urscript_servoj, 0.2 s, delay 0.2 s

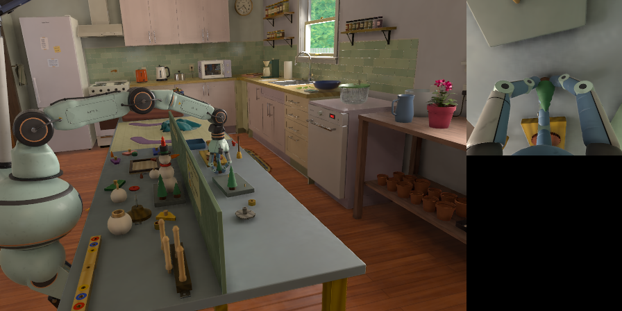R joints 14 69 38 2 66 -129, 657 -175 18, 0 0 -100, -41 91 0, 19, tips 0 -16 145, 16 9 146, -16 9 145. Torso joints 279. Base. Camera -349 -1316 554, 66 69 -30, 71 -70 -5
servoj([0.2492, 1.2048, 0.6599, 0.0305, 1.1487, -2.2553])
rq_move(221)
set_thumb([0.000, -0.016, 0.145])
set_index([0.016, 0.009, 0.146])
set_middle([-0.016, 0.009, 0.145])
set_torso([0.279])
set_base([0.000, 0.000, 0.0000])

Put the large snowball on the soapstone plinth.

servoj([0.2502, 1.1694, 0.6769, 0.0307, 1.1666, -2.2558])
rq_move(248)
set_thumb([0.000, -0.001, 0.138])
set_index([-0.004, -0.003, 0.134])
set_middle([0.003, -0.002, 0.134])
set_base([0.000, 0.000, 0.0001])
